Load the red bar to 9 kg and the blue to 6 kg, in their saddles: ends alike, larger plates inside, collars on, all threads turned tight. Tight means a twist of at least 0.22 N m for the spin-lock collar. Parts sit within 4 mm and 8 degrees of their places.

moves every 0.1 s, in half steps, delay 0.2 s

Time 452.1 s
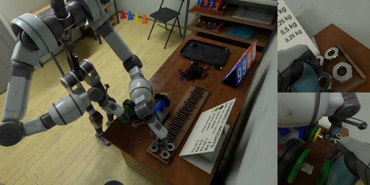C549 R452748414508599512583500444056t521506653i522610655m508556579e329685357 L512765378501600499419501558032t521479653i522407654m509445593e471718508

Li501504500
Li500504500
Li500505500
hold
Li501505500
Li501506500
hold
Li501507500
Li501507500
Li501508500
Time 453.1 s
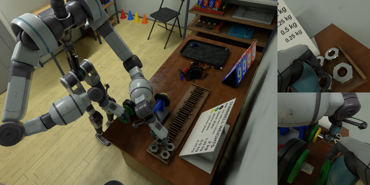C549 R452748414508599512583500444056t521506653i522610655m508556579e329685357 L512765377501600499419502558030t521479653i522411656m509445593e472717508

Li501505499
Lt501484498i503518496m500501498
Lt502469493i505532490m500501496
Lt504458488i507540485
Lm500500496
Li507541484m500500496
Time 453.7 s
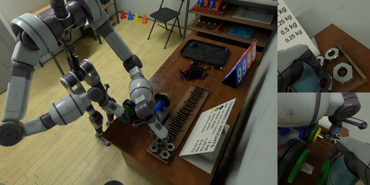C549 R452748414508599512583500444056t521506653i522610655m508556579e329685357 L512765377501600499419501558026t521477653i522414655m509446590e472717508

Lm500500496
Lt504460488m500500496
hold
Lt507460488m500500496
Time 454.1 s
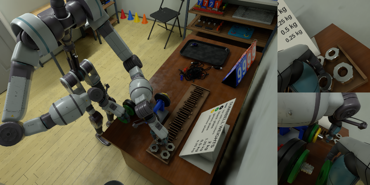C549 R452748414508599512583500444056t521506653i522610655m508555579e329685357 L512765378501600499418501558025t520476653i527414655m509446585e472717508

hold
Lt510460488m500500497
Lm500499498
R500498500t503541495 L496506500
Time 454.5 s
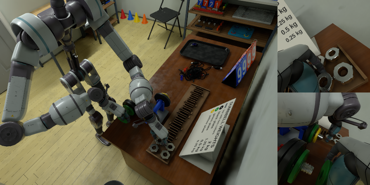C549 R452748414508599512583500444056t521506653i522610655m508556579e329685357 L512765378501600499418501558025t518476653i528414655m509446581e472717508

R506502508496500502500 L497496499
R511506517495502503500 L497480499
R517504525 L500454500501500502500
R518498527 L503430505499498503500t509459488m500499499
